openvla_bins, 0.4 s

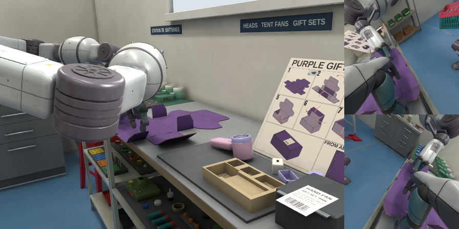R -118 42 1097, 12 98 16, -45 -9 89, 45, tips 23 11 146, 22 98 145, 8 55 93. L -214 -2 1271, 0 93 36, -48 -32 82, 44, tips 23 -12 145, 22 -98 145, 8 -54 93. Base. Camera 368, -6 -96 -26

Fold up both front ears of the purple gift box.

135 117 110 147 124 138 65 128 131 126 128 128 128 128 128 128 118 110 138 108 132 118 66 128 126 127 128 128 128 128 128 128 128 128 128
